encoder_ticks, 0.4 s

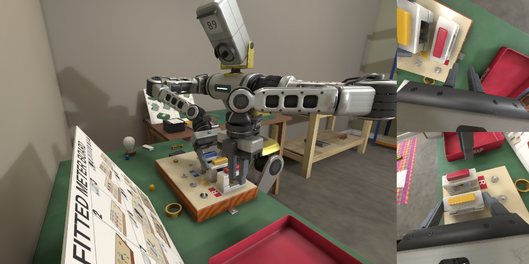R joints 92 -1 -108 107 -120 29 37, 278 220 892, -1 74 -67, 100 1 -1, 90. L joints 122 89 -122 129 -90 90 -130, 309 350 911, 0 1 -100, -18 98 1, 23. Torso joints 363. Base. Camera 621 705 1183, -46 -84 -29, -87 49 -2
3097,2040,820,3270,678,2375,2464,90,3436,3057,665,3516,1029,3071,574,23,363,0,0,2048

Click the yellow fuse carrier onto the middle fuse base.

3091,2026,791,3251,667,2359,2472,79,3440,3056,670,3510,1038,3078,570,23,358,0,0,2048
